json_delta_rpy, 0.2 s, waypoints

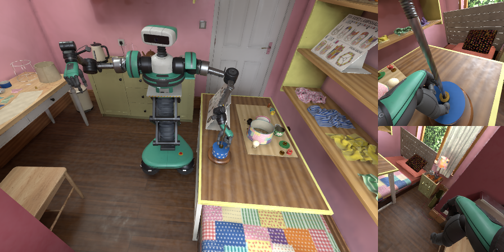R 416 -411 1205, -1 17 -99, 100 10 1, 39, tips 15 10 125, 15 83 126, 6 44 74, -10 40 66, -21 39 59. L 554 401 883, 31 -26 -92, -62 -78 1, 24, tips 16 -19 124, 16 -72 124, 6 -44 73, -10 -41 64, -21 -39 58. Base. Camera 1343 130 1705, -77 5 -64, 4 100 3

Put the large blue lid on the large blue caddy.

{"right": {"position": {"x": -0.1, "y": -0.1, "z": 0.0}, "thumb": {"thumb_x": 0.0, "thumb_y": -0.2, "thumb_z": 0.0}, "index": {"index_x": 0.0, "index_y": 0.5, "index_z": 0.0}, "middle": {"middle_x": 0.0, "middle_y": 0.0, "middle_z": 0.1}, "ring": {"ring_x": 0.0, "ring_y": 0.0, "ring_z": 0.2}, "little": {"little_x": 0.5, "little_y": -0.1, "little_z": -0.4}}, "left": {"position": {"x": 0.0, "y": -0.1, "z": 0.0}, "grip": 0.22, "thumb": {"thumb_x": -1.0, "thumb_y": 2.0, "thumb_z": 1.0}, "index": {"index_x": -1.0, "index_y": -5.0, "index_z": 1.0}, "middle": {"middle_x": 0.0, "middle_y": 0.0, "middle_z": 2.0}, "ring": {"ring_x": 0.0, "ring_y": 0.0, "ring_z": 2.0}, "little": {"little_x": 0.0, "little_y": 0.0, "little_z": 1.0}}, "base": {"forward": -0.1, "left": 0.1, "turn_left": 0.0}}
